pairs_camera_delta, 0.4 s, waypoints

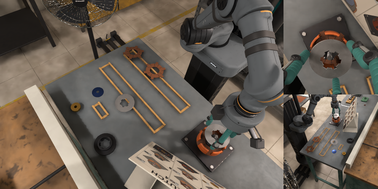R 266 139 661, -3 54 84, -52 71 -47, 86. Base. Camera 752, 3 -52 -85

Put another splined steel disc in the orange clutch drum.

position x=+2 y=+2 z=+4 rotation rx=+1.2 ry=+0.0 rz=+0.0 grip=-10 | base forward=+0 left=+1 turn_left=+0.0
